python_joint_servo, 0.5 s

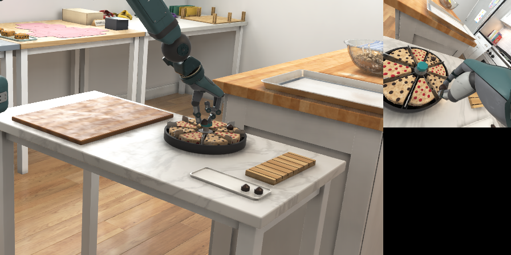R joints 42 49 91 3 12, 557 -425 96, 10 9 -99, 61 -79 -1, 7, tips 15 30 125, 16 62 126, 6 44 69. Torso joints 670. Base. Camera -882 -834 534, 91 28 -30, 32 -94 8
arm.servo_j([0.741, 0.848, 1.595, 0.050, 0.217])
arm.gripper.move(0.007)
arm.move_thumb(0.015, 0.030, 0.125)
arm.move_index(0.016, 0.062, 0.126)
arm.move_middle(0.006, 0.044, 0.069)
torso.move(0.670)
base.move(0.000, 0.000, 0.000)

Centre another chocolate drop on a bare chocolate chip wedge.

arm.servo_j([0.564, 1.025, 1.220, 0.243, 0.226])
arm.gripper.move(0.000)
arm.move_thumb(0.015, 0.035, 0.124)
arm.move_index(0.016, 0.057, 0.125)
